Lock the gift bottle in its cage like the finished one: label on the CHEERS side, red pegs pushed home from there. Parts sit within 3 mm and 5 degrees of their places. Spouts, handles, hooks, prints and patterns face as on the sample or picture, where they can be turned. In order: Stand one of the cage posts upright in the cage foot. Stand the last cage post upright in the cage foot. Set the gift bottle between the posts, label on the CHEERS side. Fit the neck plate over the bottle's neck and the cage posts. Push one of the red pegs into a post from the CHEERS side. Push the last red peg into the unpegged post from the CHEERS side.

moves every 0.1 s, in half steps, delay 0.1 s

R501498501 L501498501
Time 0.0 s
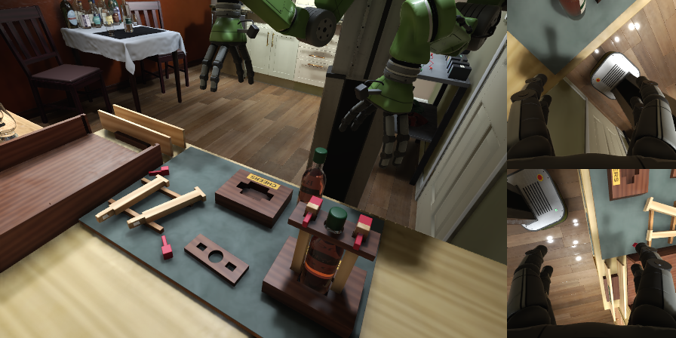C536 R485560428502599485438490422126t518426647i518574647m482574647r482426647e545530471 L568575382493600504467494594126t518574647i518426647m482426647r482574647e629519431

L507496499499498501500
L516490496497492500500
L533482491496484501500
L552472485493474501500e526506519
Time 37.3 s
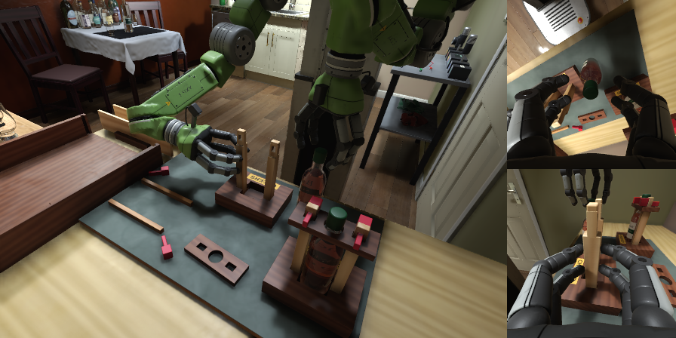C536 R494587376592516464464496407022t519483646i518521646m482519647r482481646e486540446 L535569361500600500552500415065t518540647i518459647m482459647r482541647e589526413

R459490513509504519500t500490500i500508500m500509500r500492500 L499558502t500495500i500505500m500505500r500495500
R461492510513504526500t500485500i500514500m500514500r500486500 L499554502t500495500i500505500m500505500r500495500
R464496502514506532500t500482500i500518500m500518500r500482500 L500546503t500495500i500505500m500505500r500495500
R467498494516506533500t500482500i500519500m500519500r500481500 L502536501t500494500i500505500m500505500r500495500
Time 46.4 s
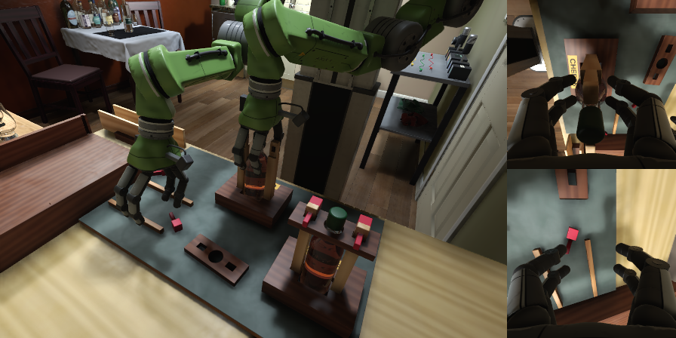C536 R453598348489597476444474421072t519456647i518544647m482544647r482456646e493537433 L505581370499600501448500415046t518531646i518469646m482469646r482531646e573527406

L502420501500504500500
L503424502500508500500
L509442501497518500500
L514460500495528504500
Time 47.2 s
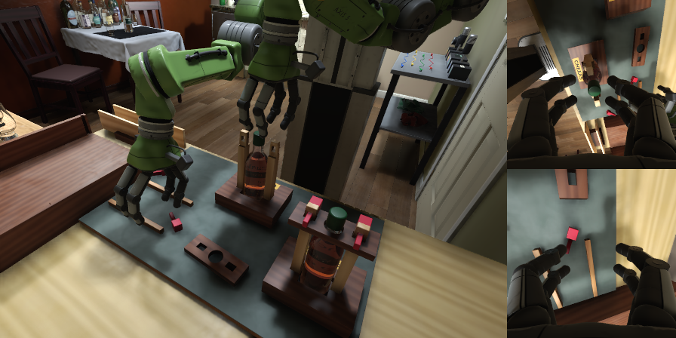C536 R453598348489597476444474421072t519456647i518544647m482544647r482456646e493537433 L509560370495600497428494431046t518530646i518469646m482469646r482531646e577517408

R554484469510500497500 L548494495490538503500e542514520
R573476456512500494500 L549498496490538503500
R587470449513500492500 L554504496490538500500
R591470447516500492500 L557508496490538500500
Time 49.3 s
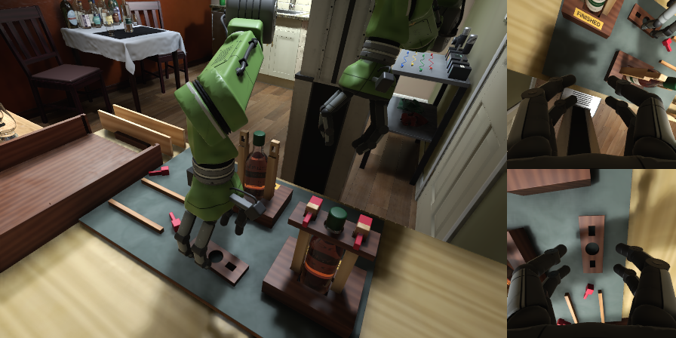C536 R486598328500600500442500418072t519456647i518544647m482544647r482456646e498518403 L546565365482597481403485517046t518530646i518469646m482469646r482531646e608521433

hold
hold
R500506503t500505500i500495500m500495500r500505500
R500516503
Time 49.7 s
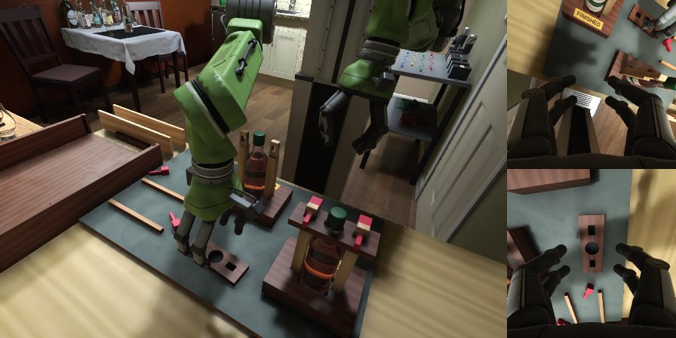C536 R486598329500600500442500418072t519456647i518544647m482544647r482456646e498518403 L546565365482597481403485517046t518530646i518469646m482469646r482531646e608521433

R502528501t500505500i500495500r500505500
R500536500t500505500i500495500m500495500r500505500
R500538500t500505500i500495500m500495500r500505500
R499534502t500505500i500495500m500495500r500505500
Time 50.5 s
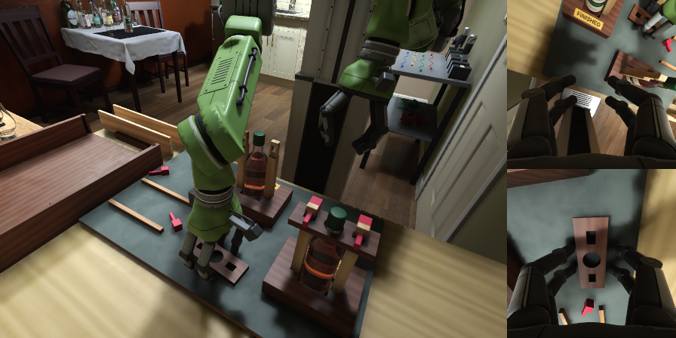C536 R486609328500600500442500418048t519469647i518532647m482533647r482468646e497513397 L546565365482597481403485517046t518530646i518469646m482469646r482531646e608521433

Rt500505500i500495500m500494500r500505500
Rt500501500i500499500m500494500r500505500
Rt500502500i500498500m500498500r500501500
Rt500507498i500490497m500490497r500509498
Rt500513496i500482495m500483495r500516495
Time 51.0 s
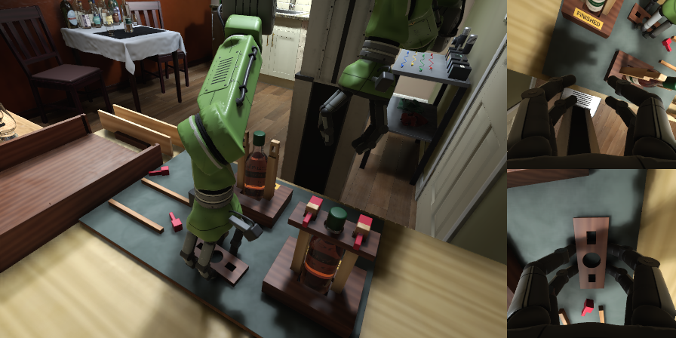C536 R486609328500600500442500418043t519471647i518530647m482530647r482471647e497513397 L546565365482597481403485517046t518530646i518469646m482469646r482531646e608521433

Rt500516495i500478493m500479493r500521493
Rt500518494i500475492m500476492r500525492
R500492503t500525490i500464485m500465485r500535486
R500484503t500526490i500463484m500463484r500536485
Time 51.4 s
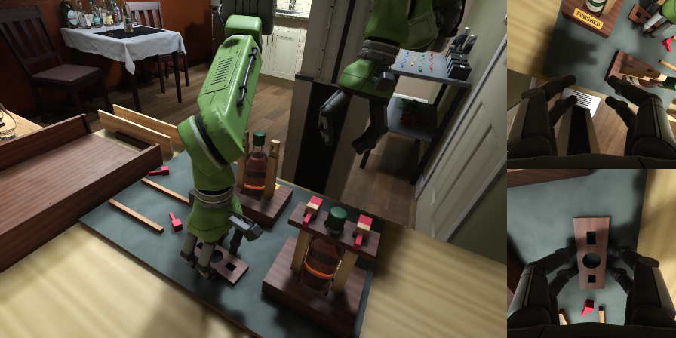C536 R486609328500600500442500418039t519473646i518529646m482528646r482473646e497513397 L546565365482597481403485517046t518530646i518469646m482469646r482531646e608521433

R499472504
R501460506
R502442511500498500500
R504428515500496500500
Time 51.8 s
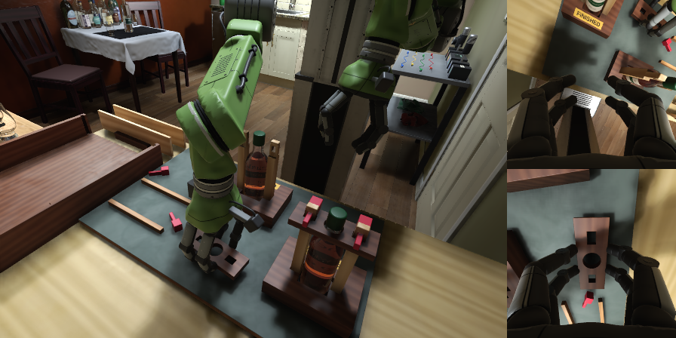C536 R486603328500600500442500418039t519474646i518528646m482528646r482473646e498516401 L546565365482597482403485517046t518530646i518469646m482469646r482531646e608521433

R506414526
R509404533501496498500
R512400542503496500500
R516402550502496501500
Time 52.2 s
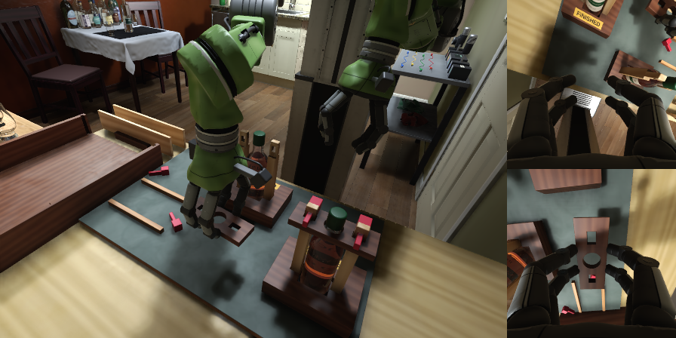C536 R487585333500600499445499417039t519474646i518528646m482528646r482473646e499520409 L546565365482597482403485517046t518530646i518469646m482469646r482531646e608521433

R521410561502496501500
R525416569503496500500
R530428572503496500500e515498552
R531442573503496500500
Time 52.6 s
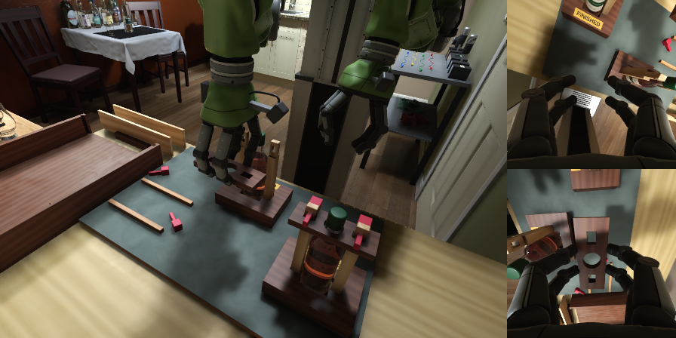C536 R492566346499600499447498415039t519474646i518528646m482528646r482473646e502519420 L546565365482597482403485517046t518530646i518469646m482469646r482531646e608521433

R530464568503496500500
R529480557
R521492539503498500500e509486533 Le500502500
R514496525
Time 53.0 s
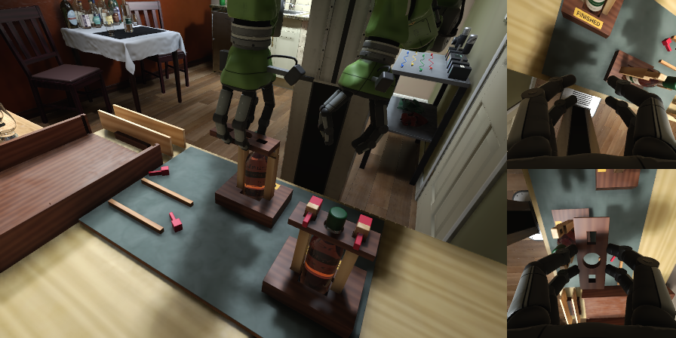C536 R497560358499600499449498414039t519474646i518528646m482528646r482473646e505519432 L546565366482597482403485517046t518530646i518469646m482469646r482531646e608521433

hold
hold
R500500503501500498500
hold
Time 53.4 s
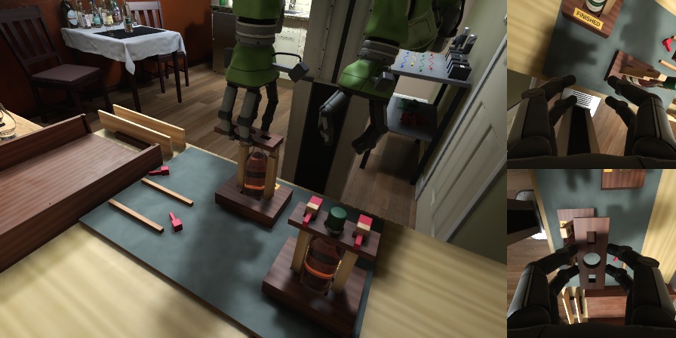C536 R499559361499600500450499414039t519474646i518528646m482528646r482473646e506518435 L546565365482597481403485517046t518530646i518469646m482469646r482531646e608522433

hold
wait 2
R506500509
R510500517
R518500530
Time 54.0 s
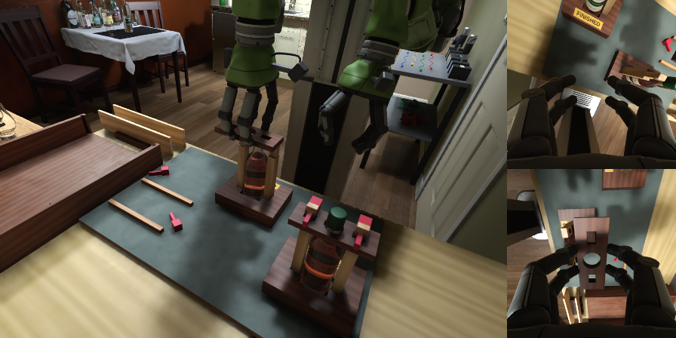C536 R499560361500600500450500414039t519474646i518528646m482528646r482473646e506518435 L546565365482597481403485517046t518530646i518469646m482469646r482531646e608521433

R524498539500498500500
R524500539
R519502533
R511506522500500500500
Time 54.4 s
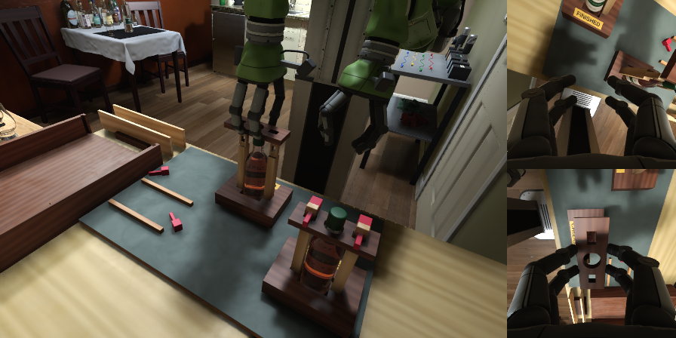C536 R503560368499600500451499413039t519474646i518528646m482528646r482473646e507518442 L546565365482597481403485517046t518530646i518469646m482469646r482531646e608521433

R505508511
R502512504
R502516501
R499520502
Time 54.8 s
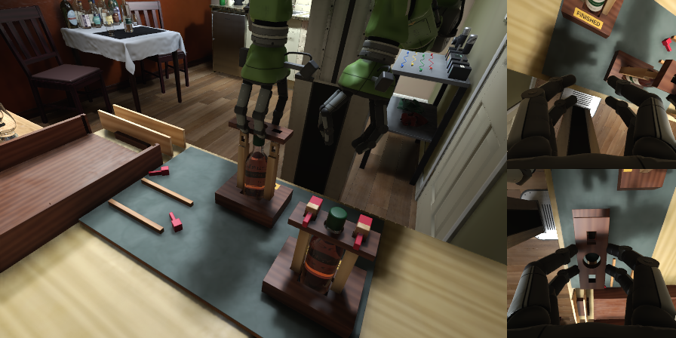C536 R505561370499600500450499413039t519474646i518528646m482528646r482473646e508520445 L546565366482597481403485517046t518530646i518469646m482469646r482531646e608521432

R500524503
R500526503
R500530503
R499530502
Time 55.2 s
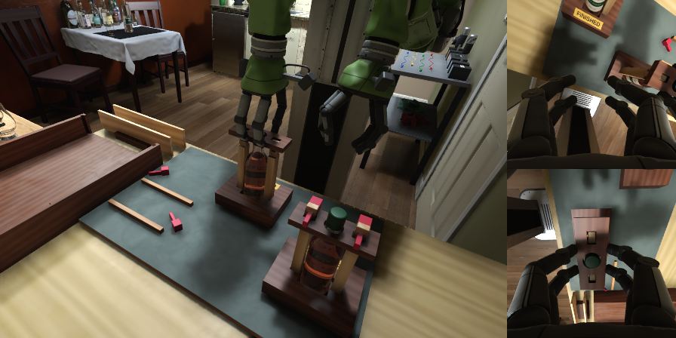C536 R505566370499600500451500413039t519473646i518528646m482528646r482473646e508522445 L546565365482597481403485517046t518530646i518469646m482469646r482531646e608521432

R500524500
R502516501
R500508503
R500502503
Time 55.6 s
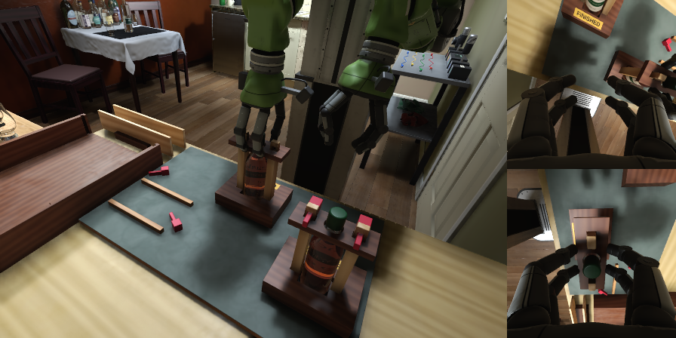C536 R505571370499600500450500413039t519473646i518528646m482528646r482473646e508525446 L546565365482597481403485517046t518530646i518469646m482469646r482531646e608521433

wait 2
Rt500513496i500480494m500480494r500519494
Rt500499500i500499500m500499500r500501500
Ri500501500m500501500r500499500
Rt500499500i500501500m500501500r500499500
Rt500499500i500502500m500501500r500499500
Rt500498500i500502500m500502500r500498500
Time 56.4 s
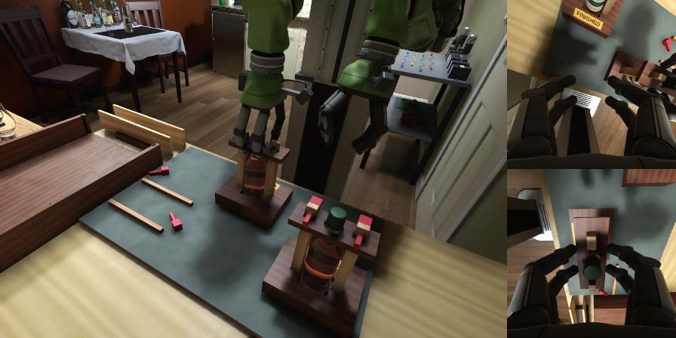C536 R505572370499600500451500413045t519471646i518531646m482531647r482470646e508525446 L546565365482597481403485517046t518530646i518469646m482469646r482531646e608521433

Rt500495500i500504500m500504500r500496500
Rm500504500r500496500
Ri500502500
Rm500501500
R500494503
R500484503
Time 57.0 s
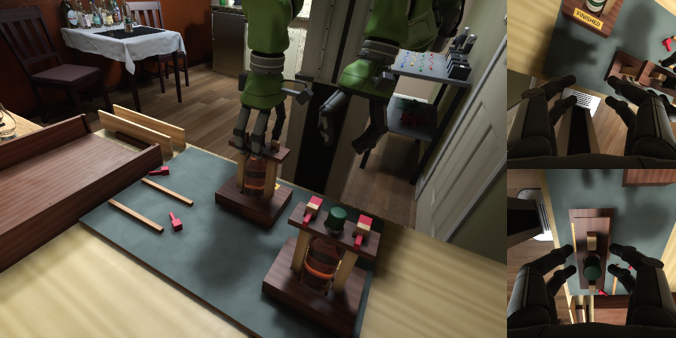C536 R505572370499600500451500413052t519466646i518534646m482534647r482467646e508525446 L546565365482597481403485517046t518530646i518469646m482469646r482531646e608521433

R499474502
R500464500
R502464501
R500472503
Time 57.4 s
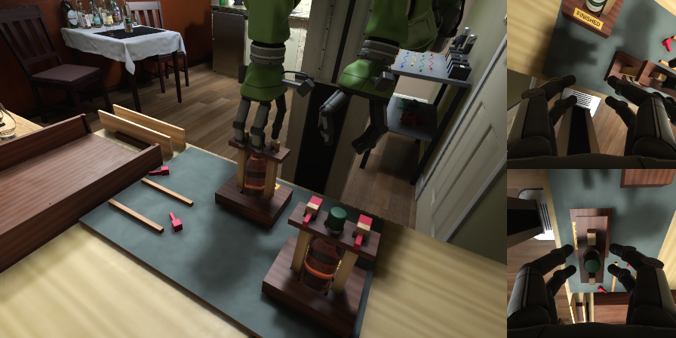C536 R505567370500600500450499413052t519466646i518534646m482534647r482466646e508522446 L546565365482597481403485517046t518530646i518469646m482469646r482531646e608521433

R500482503
hold
hold
hold
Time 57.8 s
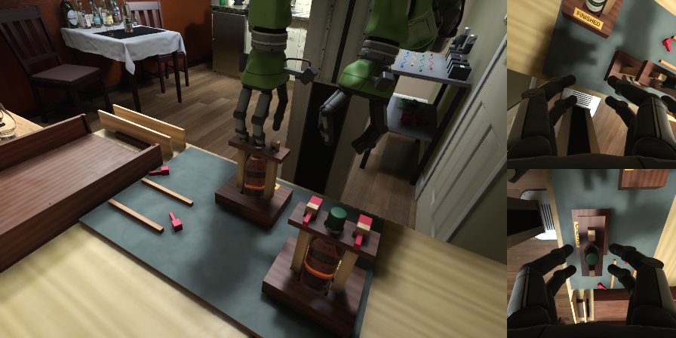C536 R505563370499600500451499413052t519466646i518534646m482534647r482466646e508520445 L546565365482597481403485517046t518530646i518469646m482469646r482531646e608521433

hold
hold
R500500500
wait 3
R490488503498502499500t500505500i500495500m500495500r500504500 L494502488503502500500t500496500i500504500m500504500r500496500e482516485
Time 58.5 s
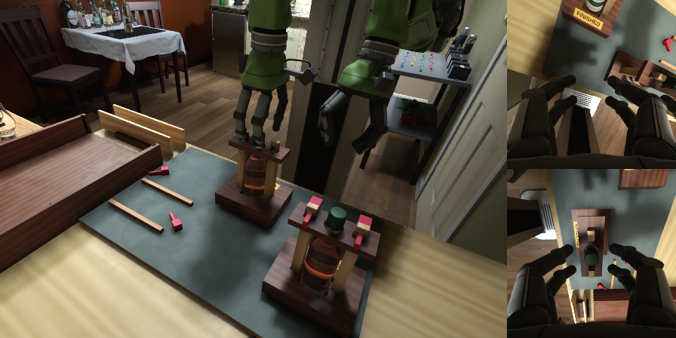C536 R505564370499600500451500413052t519466646i518534646m482534647r482466646e508520445 L546565365482597481403485517046t518530646i518469646m482469646r482531646e608521433

R479478502496504499500 L485506472510502500500e461524465
R458470497494510498500m500495500r500504500 L470510449516502502500m500504500r500496500e436528435
R438466488495518497500t500504500i500495500m500495500r500504500 L456514430522502503500t500496500i500504500m500504500r500496500e423518411
R420482478497524498500t500504500i500495500m500495500r500504500 L441512424527502507500t500496501i500504501m500504501r500496501e422506396
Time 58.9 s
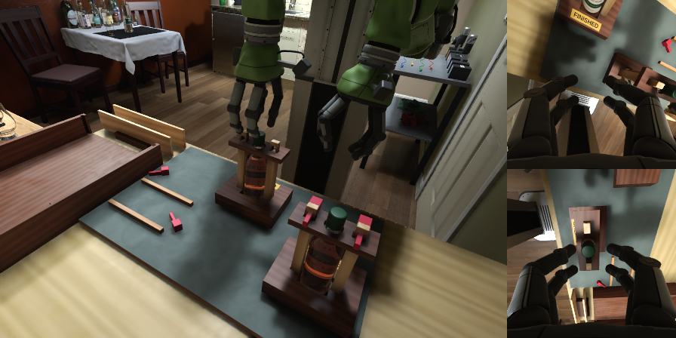C536 R501560370500600497448498415044t519471646i518530646m482530647r482470646e507520445 L543566360482598488403484517039t518527646i518472646m482472646r482528646e601525426

R414504469498526499500r500504500e485496482 L428506432529502511500i500504501m500504501r500496501e427496392
R419532462498526499500t500505499i500492499m500492498r500508499 L414498459530504514500t500496500i500504500m500505500r500496500
R426548460500522500500t500501500i500499500m500499500r500501500 L406490485530504516500t500495500i500505500m500506500r500494500
R436564460502520501500t500503499i500495499m500495499r500504499 L402484504528502520500t500495500i500506500m500506500r500494500
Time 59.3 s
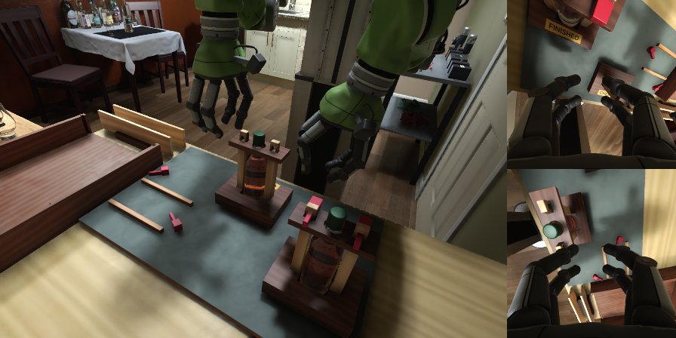C536 R484560364502600495433498426034t519475646i518525646m482525646r482474646e501518439 L528568347476597509404475515030t518523647i518477647m482477647r482523647e585526404

R443574460502518501500t500499501i500503501m500503501r500498501 L408484509523502519500t500495500m500506500r500495500
R449582462500516500500 L429488507518502515500t500495500i500505500m500506500r500495500
R454586461499516502500i500503501 L452494503512500511500t500495500i500505500m500506500r500494500
R462584464500516503500 L477498501t500495500i500505500m500506500
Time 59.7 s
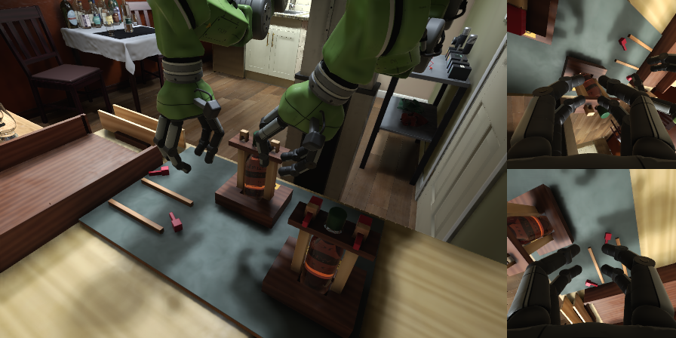C536 R472573356502600498425500434031t519476646i518523646m482523646r482476646e495521429 L511565348466591525408463512020t518517647i518482647m482483647r482518647e576524393

R470580469502516504500 Lt500495500i500505500m500506500r500494500
R481570479502514504500 Lt500495500i500506500m500506500r500494500
R489558488500512503500 Lt500495500i500506500m500506500r500494500
R495540494499508502500 Lt500495500i500506500m500506500r500494500
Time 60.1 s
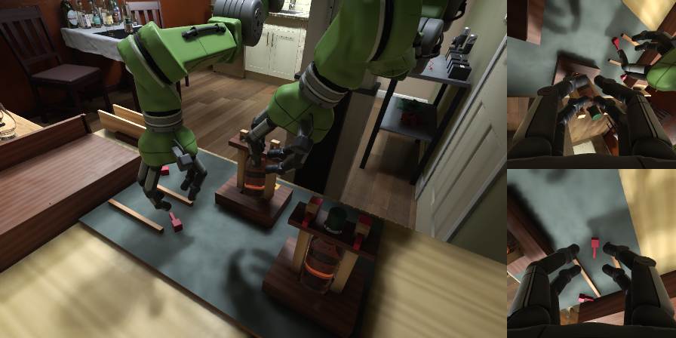C536 R464592348501600500417501444034t519475647i518525647m482525647r482475647e491523421 L506565347463589528409459510006t518510647i518488647m482490647r482511647e575524391

R498526499499504502500 Lt500495500i500506500r500495500
Lt500496498i500506497m500507497r500493497
R503504502 Lt500488494i500518491m500519490r500481490
Lt500494498i500509496m500510496r500490496
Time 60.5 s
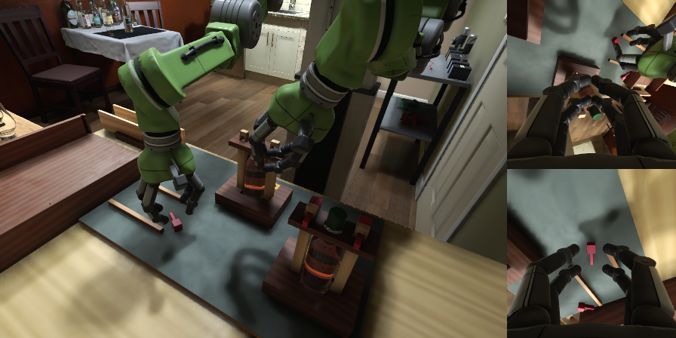C536 R463598347500600500415500447034t519475647i518525647m482525647r482475647e490523419 L507565347463589528409459510000t518506647i518492648m482494648r482507648e575524391

Lt500496499i500506498m500507497r500493497
Li500505498m500506497r500494497
Lt500497498m500505497r500494497
hold
Rt500503500i500497500m500497500r500503500
R502506501t500505500i500494500m500495500r500505500
R502516501t500505500r500505500
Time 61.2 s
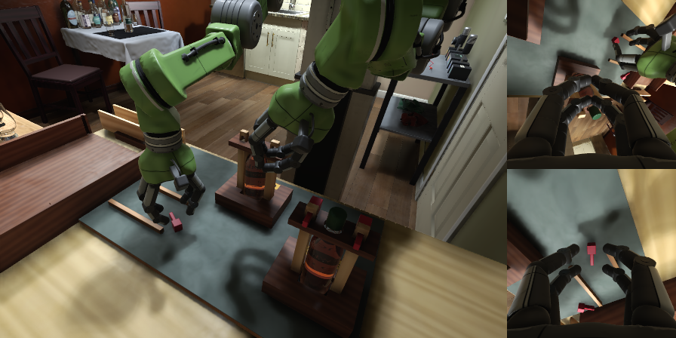C536 R463598347500600500415500447034t519475647i518525647m482525647r482475647e490524419 L507565347463589528409459510000t518506647i518493647m482494647r482506647e575524391

R500528503t500505500i500494500m500495500r500505500 Li500505498r500495498
R500538503t500505500i500494500m500495500r500505500
R502538501t500505500i500494500m500495500r500505500
R502532501t500505500i500494500m500495500r500505500 Lt500497499
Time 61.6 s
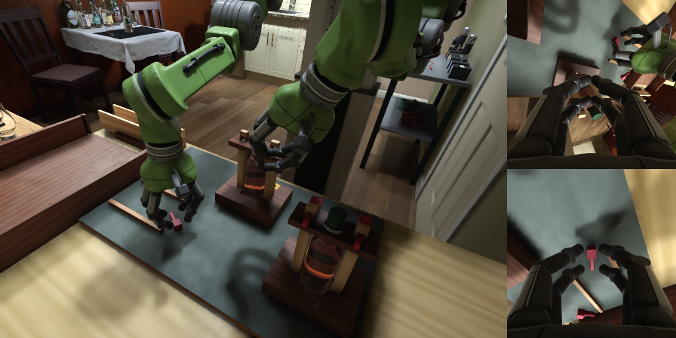C536 R463604347500600500415500447019t519482647i518518647m482519647r482481647e490525418 L507565347463589528409459510000t518506647i518493647m482494647r482506647e575524391

R500522503t500505500i500494500m500495500r500505500
R500512503t500505500i500494500m500495500r500505500 Li500504498m500505498
R500504503t500505500i500494500m500495500r500505500 Lt500497498r500496498
Rt500505500i500494500m500495500r500505500
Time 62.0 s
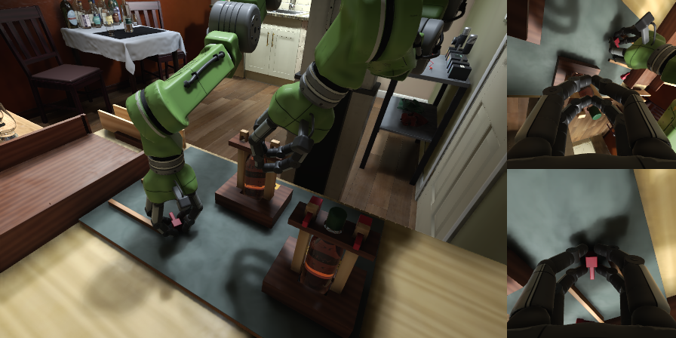C536 R463609347500600500415500447008t519488647i518512647m482514647r482486647e490525417 L507565347463589528409459510000t518506647i518493647m482494647r482506647e575524391

Rt500505500i500494500m500495500r500505500 Lt500498498
Rt500501499i500498499m500498499r500502499
Rt500503498i500494497m500494497r500507497 Lm500504498
Rt500507496i500488493m500488494r500512494
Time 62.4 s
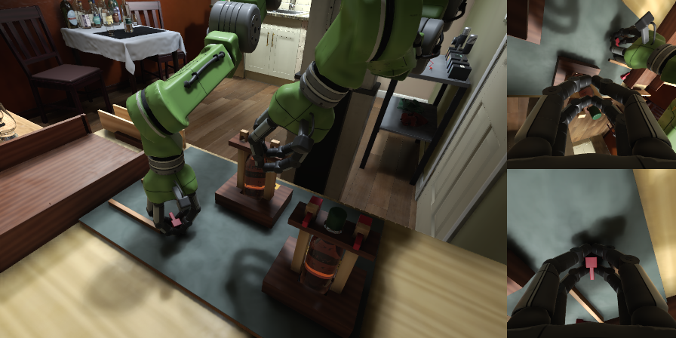C536 R463609347500600500415500447000t519493647i518507648m482510647r482490648e490525417 L507565348463589528409459510000t518506646i518493646m482494647r482507647e575524391

Rt500511495i500484491m500483492r500517492
Rt500504498i500494497m500493497r500507497
Rt500501499i500497498m500496498r500504498 Lr500496498
Ri500497499
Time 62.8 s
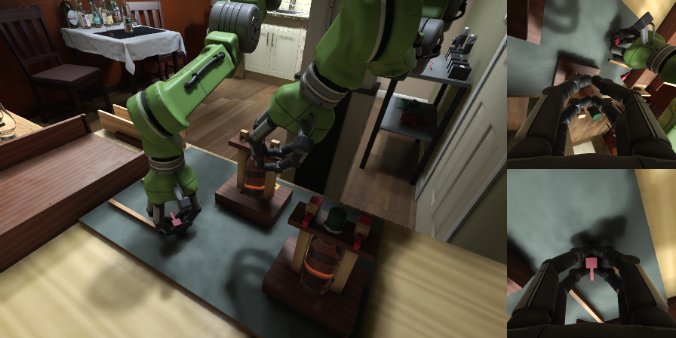C536 R463609347500600500415500447000t519494646i518505646m482510646r482491646e490525417 L507565347463589528409459510000t518506646i518493646m482494647r482506647e575524391

Ri500497499r500505498
R502496501 Lm500504498
hold
hold
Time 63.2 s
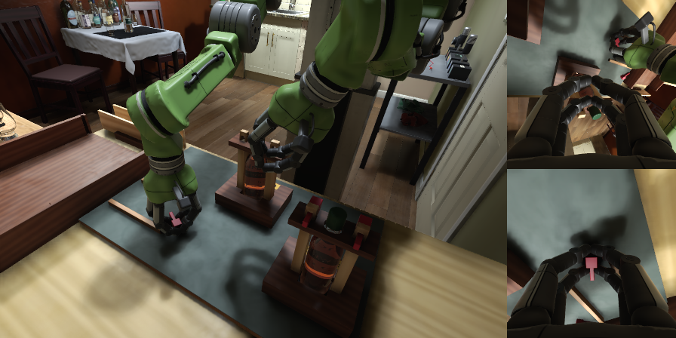C536 R463609347500600500415500447000t519493646i518506646m482510646r482490646e490525417 L507565347463589528409459510000t518506646i518493646m482494647r482507646e575524391

hold
R500492503 L502508504
R500486503500498500500 L503520507
R501478506498490499500 L505532511
R499474512497482500500 L506538512r500497498
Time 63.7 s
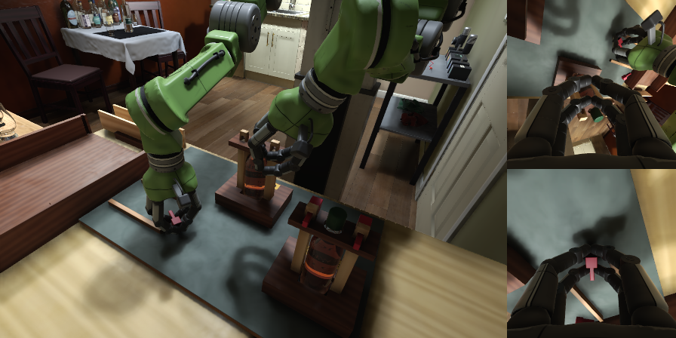C536 R463607347500600500416500446000t519493646i518506646m482510646r482490646e490525417 L507568348463589528409459510000t518506646i518493646m482494646r482507646e575525392

R499468519497474500500 L508532516500500500500
R499468529497466500500 L511522520m500503498
R498464540496462502500 L508512516
R499462550496460502500 L506506512m500503498
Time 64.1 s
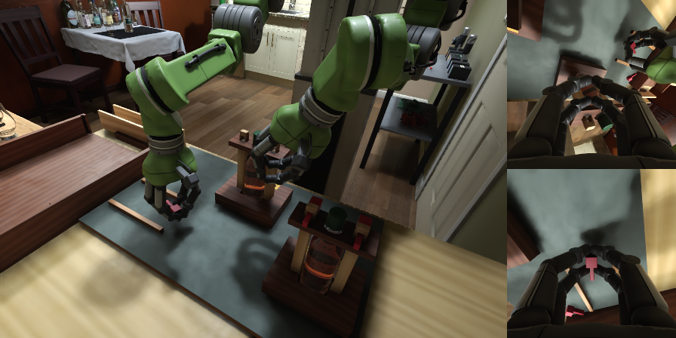C536 R463601351500600497429498430000t519493646i518506646m482510646r482490646e491527423 L508574351463589528409459510000t518506646i518493646m482494646r482507646e577528395

R500456556499460502500
R503454561499460502500
R511452564499460502500
R517452566499460502500i500496498
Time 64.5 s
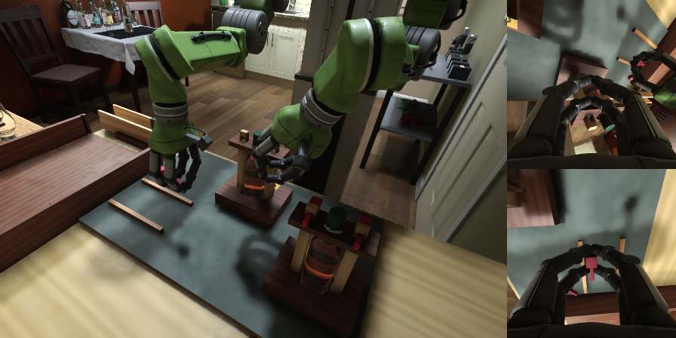C536 R463592363499600494451495413000t519493646i518506646m482510646r482490646e495530435 L509575352463589528409459510000t518506646i518493646m482494646r482507646e578529396

R524448566502460501500 Lt500498499
R532448566502460501500
R539450562502460501500
R546452557502460501500
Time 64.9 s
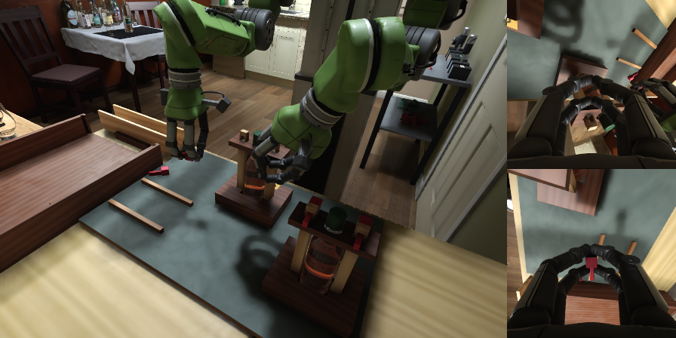C536 R467583374499600493475493403000t519493646i518505646m482510646r482490646e500530448 L509575352463589528409459510000t518507646i518494646m482494646r482507646e578529396

R555454551502460501500
R561458545503458502500
R568460538504458501500
R573462532504460501500
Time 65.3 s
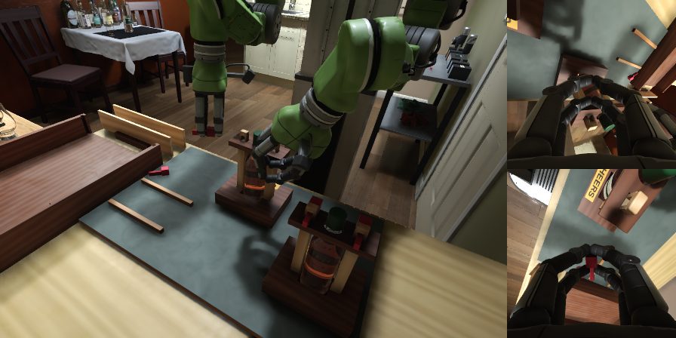C536 R479572386499600494508494400000t519493646i518505646m482510646r482490646e506528459 L509575352463589528409459510000t518507646i518494646m482494646r482507646e578529396

R577466523503460500500
R582472516504460498500
R583476507506460499500
R584480498506460499500e500492493 Le500498500
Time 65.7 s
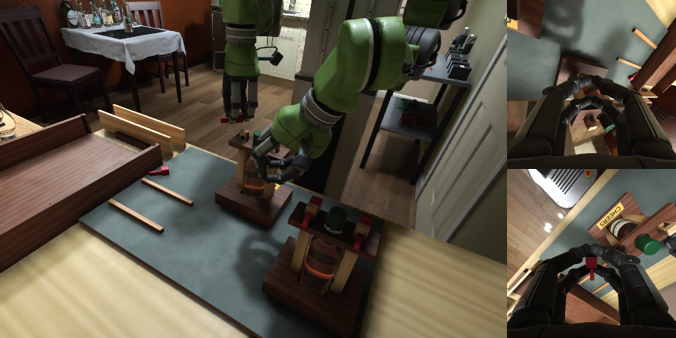C536 R495565390500600495536496407000t519493646i518505646m482510646r482490646e508525466 L509575352463589528409459510000t518507646i518494646m482494646r482507646e578529396

R580486490504460498500e500492483
R576492485504460498500e503492475
R570496481504460498500
R561502477505460496500
